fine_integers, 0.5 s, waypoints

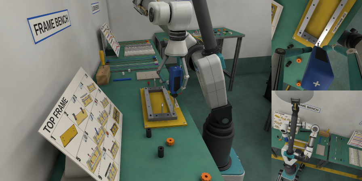R 272 148 152, 5 0 -100, -99 -12 -5, 38, tips 0 -21 197, 23 12 198, -26 15 199. Base. Camera 344 847 510, 11 -88 -46, -99 -9 -7
27221,14775,15195,-23247,20661,-523,3835,0,-2072,19667,2278,1220,19827,-2643,1453,19871,0,0,0

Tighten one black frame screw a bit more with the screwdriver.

30655,10909,19007,-23215,20697,-514,2329,-100,-1685,19651,-186,924,19124,222,541,18967,0,-10,-1
